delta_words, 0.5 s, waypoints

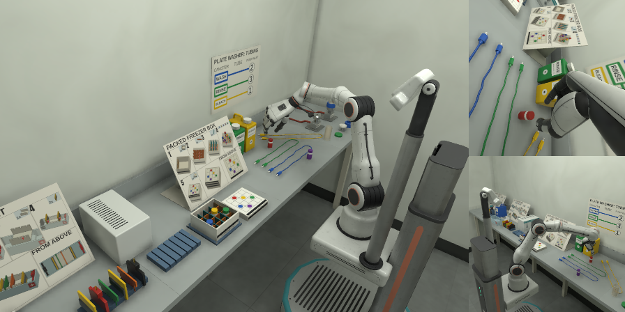R 242 825 1706, -18 91 37, -91 0 -42, 26, tips 21 34 176, 22 99 178, 9 62 106, -14 57 94, -30 55 85. Base. Camera 945, 2 50 86, 100 -4 0

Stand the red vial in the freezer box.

R right 5 down 21 away 12 tipaway 1 ccw 1t500500500i500500500m500500500r500500500l500500500 B500500500
